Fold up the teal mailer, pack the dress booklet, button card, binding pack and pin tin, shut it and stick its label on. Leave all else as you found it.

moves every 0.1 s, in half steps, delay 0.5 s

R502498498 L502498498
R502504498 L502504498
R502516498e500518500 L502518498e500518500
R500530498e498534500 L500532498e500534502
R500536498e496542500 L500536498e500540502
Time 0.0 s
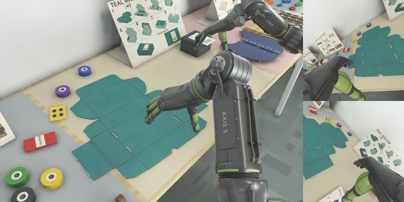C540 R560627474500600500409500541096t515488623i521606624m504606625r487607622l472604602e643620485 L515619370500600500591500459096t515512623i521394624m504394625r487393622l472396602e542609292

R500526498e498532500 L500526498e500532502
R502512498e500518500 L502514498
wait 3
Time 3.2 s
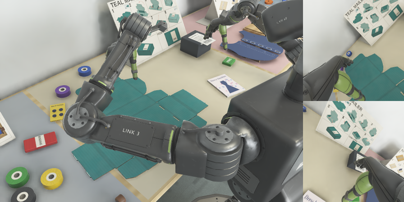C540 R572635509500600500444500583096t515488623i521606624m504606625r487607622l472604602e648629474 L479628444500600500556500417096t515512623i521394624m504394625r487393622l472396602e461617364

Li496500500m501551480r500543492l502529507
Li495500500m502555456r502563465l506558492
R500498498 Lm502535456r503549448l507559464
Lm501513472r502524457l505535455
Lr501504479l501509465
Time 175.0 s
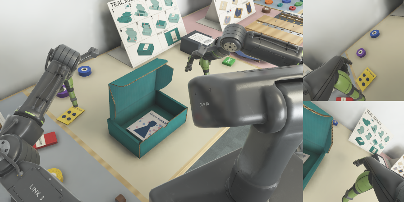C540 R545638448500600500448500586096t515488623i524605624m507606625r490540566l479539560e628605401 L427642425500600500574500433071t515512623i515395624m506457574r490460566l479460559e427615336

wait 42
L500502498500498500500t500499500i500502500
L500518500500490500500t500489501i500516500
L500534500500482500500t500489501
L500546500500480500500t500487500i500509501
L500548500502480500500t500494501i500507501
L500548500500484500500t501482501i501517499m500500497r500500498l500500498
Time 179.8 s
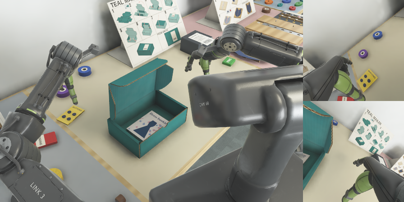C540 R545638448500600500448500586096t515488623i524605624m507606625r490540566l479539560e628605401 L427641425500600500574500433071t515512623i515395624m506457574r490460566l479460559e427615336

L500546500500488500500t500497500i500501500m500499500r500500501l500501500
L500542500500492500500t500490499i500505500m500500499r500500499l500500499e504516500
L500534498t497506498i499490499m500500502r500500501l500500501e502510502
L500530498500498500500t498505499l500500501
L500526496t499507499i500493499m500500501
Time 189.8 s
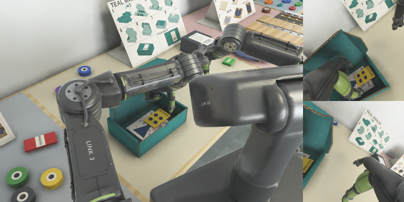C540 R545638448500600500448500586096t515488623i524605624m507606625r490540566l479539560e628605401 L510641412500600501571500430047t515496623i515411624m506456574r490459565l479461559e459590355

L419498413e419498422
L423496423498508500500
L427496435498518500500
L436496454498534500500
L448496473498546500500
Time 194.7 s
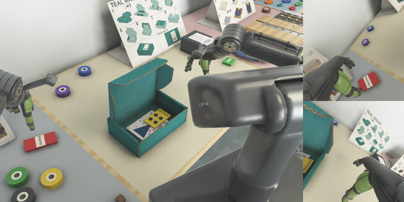C540 R544638448500600500448500586096t515488623i524605624m507606625r490540566l479539560e628605401 L410638393499600502543502410070t515496624i524411625m506411625r490460566l479461560e410603295

L502578496
L500582496500502500500e497524492
L502572496e498518496
L502556496
L502540498
L500528498
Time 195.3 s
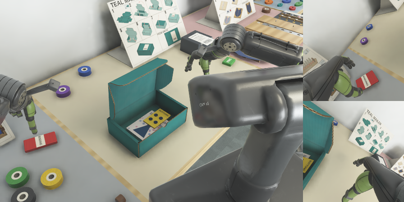C540 R545638448500600500448500586096t515488623i524605624m507606625r490540566l479539560e628605401 L410646393499600502542502409070t515496624i524411625m506411625r490460566l479461560e409607294

L500520498
L500514498
hold
hold
hold
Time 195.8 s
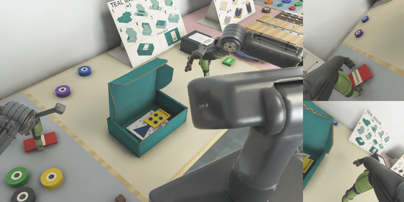C540 R544638448500600500448500586096t515488623i524605624m507606625r490540566l479539560e628605401 L410663393499600502542502409070t515496624i524411625m506411625r490460566l479461560e409612294

L500500496t501495500i500506500m500505500
L500494496
L500494498t500495500i500506500
L500494498502500500500t500495500i500506500m500505500
Lt500495500i500505500m500505500
Lt500495500i500505500m500505500
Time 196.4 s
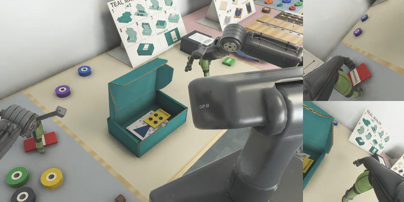C540 R545638448500600500448500586096t515488623i524605624m507606625r490540566l479539560e628605401 L410664393499600502542502409071t514496624i524411625m506411625r490460566l479461560e409612294

Lt500496500i500505500m500505500
Lt500496500i500505500m500505500
Lt500496500i500505500m500505500
Lt500501500i500499500m500505500
Lt500497500i500501500m500501500
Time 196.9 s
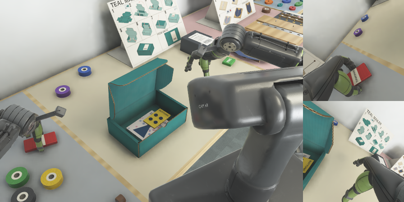C540 R544638448500600500448500586096t515488623i524605624m507606625r490540566l479539560e628605401 L410664393499600502542502409054t515488624i523420625m506419625r490460566l479461560e409612293

Lt501491499i500503500m500503499r500500498l500500498
Lt501485498i499507499m500505498r500500497l501500497
Lt501484498m500506498
L502496500t501484498i499509499m500508498r500500497l501499497
L502484500r500500497
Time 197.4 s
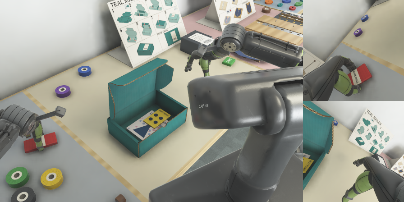C540 R544638448500600500448500586096t515488623i524605624m507606625r490540566l479539560e628605401 L410664393499600502542502409048t515487624i524424625m506424626r490460566l479461560e409612293

L500466500l500500498
L500438498r500500497l500500498
L502418496
L517414489500498500500r500499497l500499498e502468496
L536424479500496500500e503468492
L562448461500492500500t500485498r500499498l500499498e502476482
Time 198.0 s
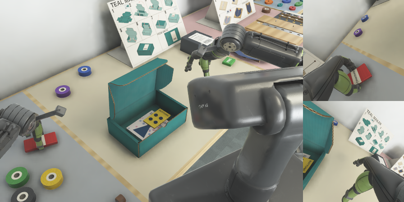C540 R544638448500600500448500586096t515488623i524605624m507606625r490540566l479539560e628605401 L410662393499600502542502409045t515485624i523425626m507425625r490460562l479460556e409611293

L583474447498490500500
L596486440498488500500
L602490441500486500500r499499499l500499499
L603494447500486500500
L607496453498488500500e507474535
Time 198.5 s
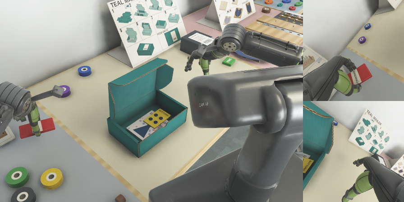C540 R544638448500600500448500586096t515488623i524605624m507606625r490540566l479539560e628605401 L415642390499600503544503410045t515485624i523425626m507425625r490459558l479459553e409604291

L610496464498486500500t502484498r500498499e515460560
L613498474498484500500
L615502488498482500500
L614502504498480498500
L606502529498484498500e573454627
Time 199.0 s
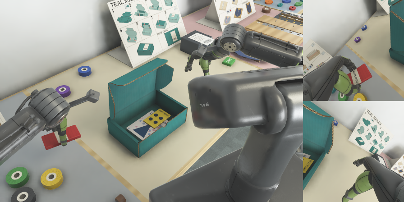C540 R545638448500600500448500586096t515488623i524605624m507606625r490540566l479539560e628605401 L442639375498600503554503416045t514485624i523425626m507425625r490458557l478458551e410600292

L598502551500488500500e588446612
L590502566e590458596
L582500576e583482582
L563502580e568500566
L541506580
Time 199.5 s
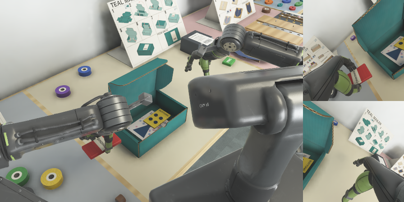C540 R545638448500600500448500586096t515488623i524605624m507606625r490540566l479539560e628605401 L472640372499600502567502426045t515485624i523425626m507425625r490457556l478458551e423588322

L508516573
L481528561
L474544540
L480556520
L489556507
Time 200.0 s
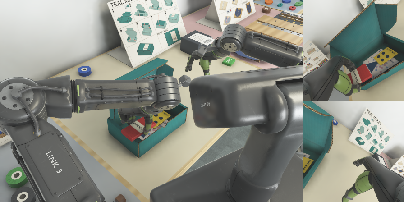C540 R545639448500600500448500586096t515488623i524605624m507606625r490540566l479539560e628605401 L494641391498600501570503429045t515485624i523425626m507425625r490457556l478458551e444583343

L496548500
L498534496
L498520496
L500516498
L500514498
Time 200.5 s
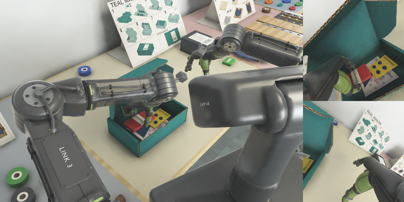C540 R545638448500600500448500586096t515488623i524605624m507606625r490540566l479539560e628605401 L491652404498600501570502429045t515485624i523425626m507425625r490457556l478458551e444592347

hold
L498500498
hold
hold
hold
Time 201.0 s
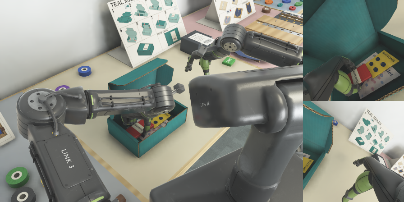C540 R545638448500600500448500586096t515488623i524605624m507606625r490540566l479539560e628605401 L491660404498600502570503429045t515485624i523425626m507425625r490457556l478458551e444595348

hold
L496500498
hold
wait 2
Lt500492499i500504499m500504499
Lt499500500i500501500m500501500
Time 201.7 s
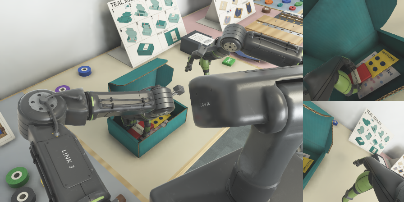C540 R545638448500600500448500586096t515488623i524605624m507606625r490540566l479539560e628605401 L491661404498600502570503429045t515485624i524425626m507425625r490457556l478458551e443596348

Lt500502500i500498500m500498500
Lt500504500i500496500m500496500
Lt500508500i500489500m500490500r500501502l500501501
Lr500500504l501502505
Lt500503500i500494500r500501504l500501503
Lr500502506l501501506
Lt500498500r500502505l500501504
Lr500500503
L500496496r500500502
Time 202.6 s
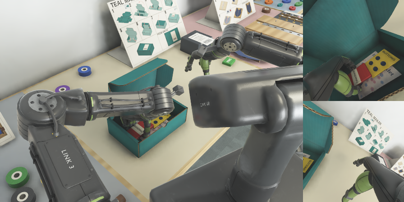C540 R545638448500600500448500586096t515488623i524605624m507606625r490540566l479539560e628605401 L490661404498600502570503429062t515493625i524415626m507416626r490457558l478459553e443596348

L500494496r500500502l501500501
L500482498500500498500
L498466498498500498500r500501501
L501446494r500501501
L507428487498500498500
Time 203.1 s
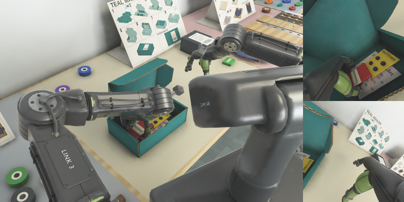C540 R545638448500600500448500586096t515488623i524605624m507606625r490540566l479539560e628605401 L490661404498600502570503429063t515492625i524414626m507414626r490459564l478461558e443596348

L517424469
L529434444498500500500m500501500
L521452426498500500500
L492470413e477460460
L458486410e456456434
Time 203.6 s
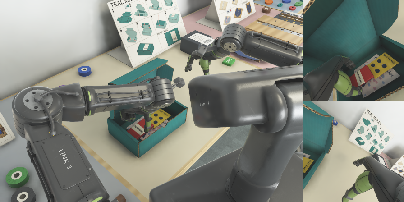C540 R545639448500600500448500586096t515488623i524605624m507606625r490540566l479539560e628605401 L491650403500600501570501429063t515492625i524414626m507414626r490460566l479461559e443591346

L430494409e433476416
L411496414e420502405
L405492419e417516392
L400488427e422526379
L398486433e431536367
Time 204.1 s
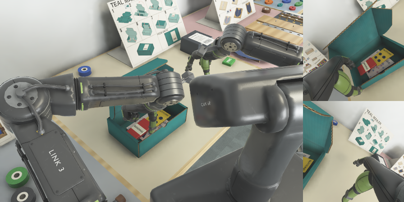C540 R545639448500600500448500586096t515488623i524605624m507606625r490540566l479539560e628605401 L492639383500600500570500429062t515492625i524414626m507415626r490460566l479461559e438580336

L395484436e444546359
L395484438e459556356
L395484438e475566357
L397484439e492568365
L403484443
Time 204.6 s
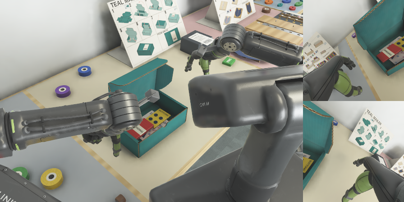C540 R545638448500600500448500586096t515488623i524605624m507606625r490540566l479539560e628605401 L465636363500600500570500429062t515492625i524414626m507415626r490460566l479461559e417585305

L418486451
L443490467
L475494486
L494498497
hold
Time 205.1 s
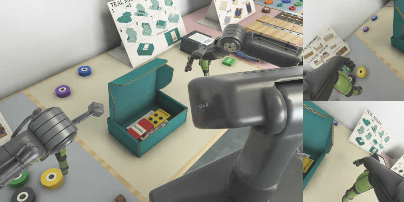C540 R544638448500600500448500586096t515488623i524605624m507606625r490540566l479539560e628605401 L437632347501600500570500429062t515492625i524414626m507415626r490460566l479461559e411603268

hold
hold
L502498500
L504498502
hold
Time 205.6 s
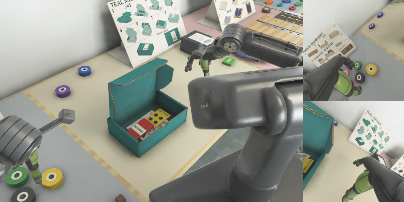C540 R545638448500600500448500586096t515488623i524605624m507606625r490540566l479539560e628605401 L429631342500600500570500429062t515492625i524414626m507415626r490460566l479461559e413608260

hold
hold
B500497502
B499489508
B498477516
B497465523
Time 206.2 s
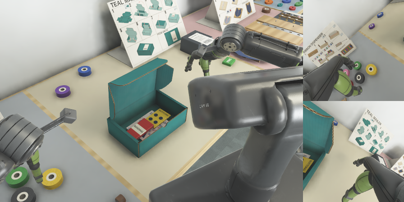C540 R545638448500600500448500586096t515488623i524605624m507606625r490540566l479539560e628605401 L430631343500600500570500429062t515492625i524414626m507415626r490460566l479461559e412607261

B496455530
B496446536
B496440541
B496437543
B496437543
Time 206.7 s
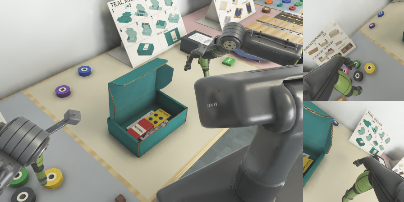C540 R546638451500600500445500583096t515488623i524605624m507606625r490540566l479539560e632605408 L436631341500600500573500432062t515492625i524414626m507415626r490460566l479461559e423607259

B496438542
B496442540
B496448536
B497456530
B498466523
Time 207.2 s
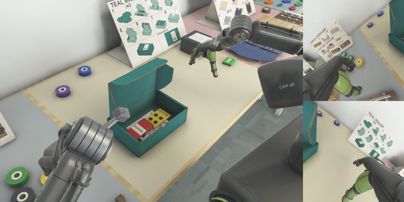C540 R553638465500600500433500574096t515488623i524605624m507606625r490540566l479539560e644605435 L461631339500600500583500444062t515492625i524414626m507415626r490460566l479461559e460607255

B498478515
B499490507
hold
hold
hold
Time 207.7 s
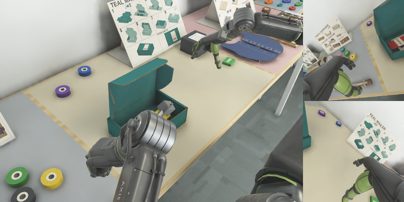C540 R557638476500600500424500565096t515488623i524605624m507606625r490540566l479539560e650605455 L480631340500600500589500454062t515492625i524414626m507415626r490460566l479461559e487607256

hold
L504496502500500500500
L502498500
hold
hold
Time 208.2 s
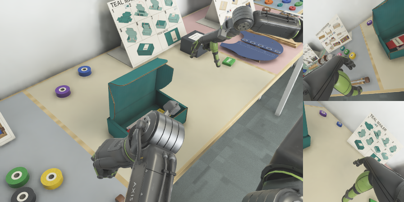C540 R556638477500600500423500564096t515488623i524605624m507606625r490540566l479539560e651605460 L482631339500600500590500456062t515492625i524414626m507415626r490460566l479461559e493607257

hold
R526498524t500513502i500490501m500490501
R552498551500498500500t500515502i500488501m500487501
R572498571500496502500i500488500m500488500
R581498581i500490499m500489499
R587498586502498500500i500496500m500496500
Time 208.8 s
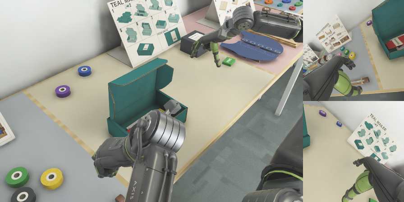C540 R556638477500600500423500564096t515488623i524605624m507606625r490540566l479539560e651605460 L482631340500600500590500456062t515492625i524414626m507415626r490460566l479461559e493607257

R585496586502496500500t500501498i500496500m500495500
R585496586t500496499i500497500
R583498584500498502500t500503500i500494500m500494499r500500499l500500499
R572498573502496502500t500501500i500499500m500499500r499500500l500500499e515498491
R557498557t500509500i500497500m500497500r500500499
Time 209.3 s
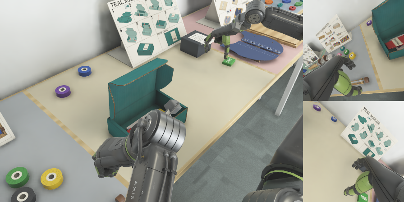C540 R575638496499600501422499562070t515504625i524588625m507589625r490540566l479539560e664609456 L483631340500600500590500456062t515492625i524414626m507415626r490460566l479461559e493607257

R533496533t500502499i500503500m500502500r500500501l500500501
hold
Rt500498500m500502500
hold
R498502498
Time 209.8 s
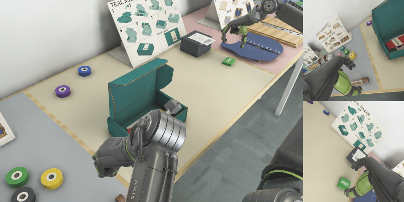C540 R596638517497600501420497560064t515506625i524585625m506585625r490540565l479539559e669610453 L483631340500600500590500456062t515492625i524414626m507415626r490460566l479461559e493608257

R498528500
R496556502
R496576504
R496582504
R498570502
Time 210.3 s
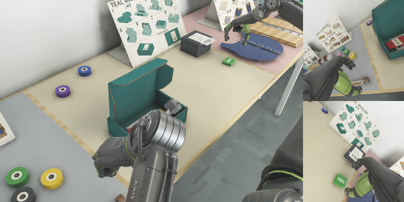C540 R597638518498600502420497560065t515507624i524587625m507587625r490540566l479539560e670611453 L483631340500600500590500456062t515492625i524414626m507415626r490460566l479461559e493608257

R498556500
R498540498
R500528498
R500518500
R500514500
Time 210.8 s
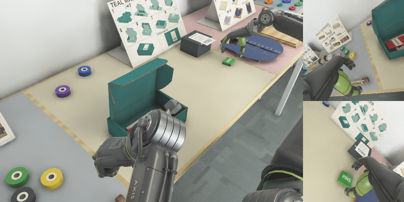C540 R596655519498600501420498560065t515507625i524587625m507587625r490540566l479539560e671614453 L483631340500600500590500456062t515492625i524414626m507415626r490460566l479461559e493608257

hold
R500504498
hold
hold
R500500500t501505500i500495500m500495500
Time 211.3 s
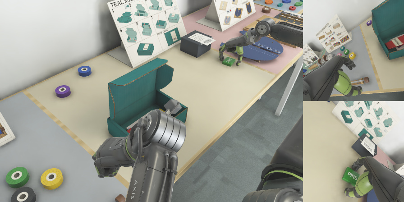C540 R596664519498600502420497560065t515506624i524587625m507587625r490540566l479539560e671616453 L483631340500600500590500456062t515492625i524414626m507415626r490460566l479461559e493608257

R500498500
Ri500495500m500495500
Rt500505500i500495500m500495500
Rt500504500i500495500m500495500
Rt500504500i500495500m500495500
Rt500504500i500495500m500495500
Rt500504500i500495500m500495500
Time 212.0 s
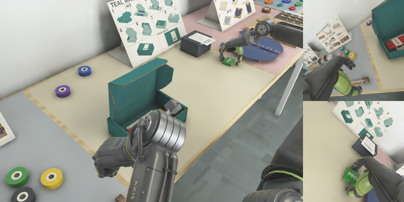C540 R596664519498600501420498560057t515510624i524582625m506582625r490540566l479539560e671616453 L483631340500600500590500456062t515492625i524414626m507415626r490460566l479461559e493608257

Rt500504500i500495500m500495500
Rt500505500i500495500m500495500
Rt501500500i500495500m500498500
Rt500504500i500499500l500500499
Rt501510499i500497499m500497499r500500498l500500498
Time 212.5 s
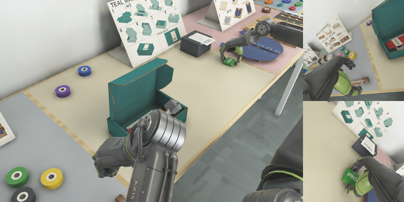C540 R596664519498600501420497560045t515514624i523575625m506575625r490540566l479539560e671616453 L483631340500600500590500456062t515492625i524414626m507415626r490460566l479461559e493608257

Rt501517498i499495499m500494498r500500497l501500497
R500496498t501516497
R500482500t501517497i499492499m499492498r500500497l501501497
R498462500500502500500t501516497r500500497
R498434500i499491498l500500498
R496414496r500500497l500500498
R488412481
R475426462r500501497l500501498e498478498
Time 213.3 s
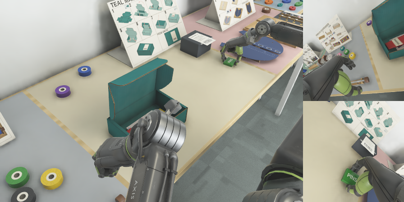C540 R596664519498600501420498560040t515517624i523572626m507572625r490540564l479539557e671616453 L483631340500600500590500456062t515492625i524414626m507415626r490460566l479461559e493608257

R457454436500502500500e502484498
R443480415500504500500
R438494402500506500500t500516498r500501498l500501498
R437496400500506500500
R435496400498504500500
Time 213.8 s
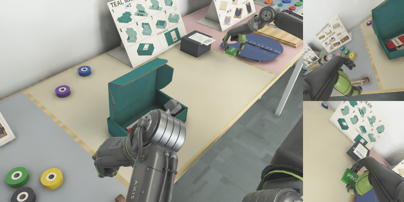C540 R594645516498600501420497560040t515517624i523572625m506572625r490540559l479540554e670612453 L483631340500600500590500456062t515492625i524414626m507415626r490460566l479461559e493607257

R437496400498504500500r499501499
R435498400500506500500
R435498400500506500500e450476520
R437496400498504500500e438472521
R437494400498504500500
